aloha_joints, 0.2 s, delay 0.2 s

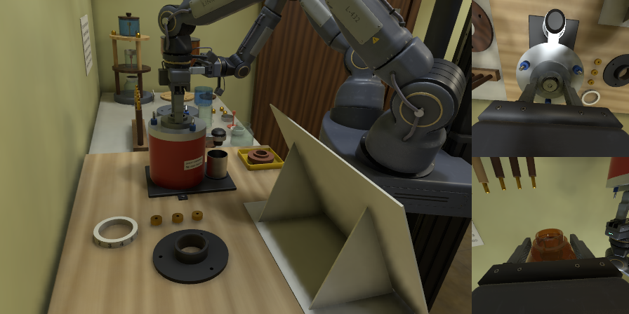R joints 18 44 -11 100 -67 -69 20, 620 -247 262, 82 57 0, -57 82 0, 79. L joints -30 58 -17 65 -5 65 42, 575 18 195, 0 0 -100, -33 94 0, 50. Torso joints 535. Base. Camera 406 836 470, 1 -91 -42, -100 -5 7
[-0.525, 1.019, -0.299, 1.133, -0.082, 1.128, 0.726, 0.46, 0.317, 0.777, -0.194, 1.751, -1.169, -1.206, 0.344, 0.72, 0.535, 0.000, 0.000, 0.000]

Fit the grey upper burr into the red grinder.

[-0.525, 1.019, -0.300, 1.132, -0.082, 1.130, 0.727, 0.58, 0.317, 0.776, -0.193, 1.751, -1.168, -1.207, 0.344, 0.70, 0.535, 0.000, 0.000, 0.000]
